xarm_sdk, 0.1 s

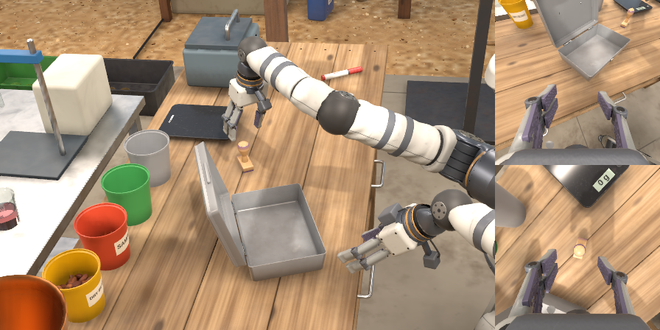R 302 -672 133, 5 -23 -97, -100 1 -6, 70. L 364 -152 147, 28 -65 -71, -92 -39 0, 70. Camera 988 564 1047, -39 -71 -59, -84 53 -8
right.set_servo_cartesian([301.7, -672.4, 132.7, -176.7, -13.3, -91.3])
right.set_gripper_position(494)
left.set_servo_cartesian([364.3, -151.6, 146.9, -179.8, -45.0, -67.2])
left.set_gripper_position(495)

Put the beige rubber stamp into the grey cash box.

right.set_servo_cartesian([299.7, -674.7, 121.7, -179.9, -14.6, -90.0])
left.set_servo_cartesian([364.4, -151.3, 146.6, -179.8, -45.0, -67.2])
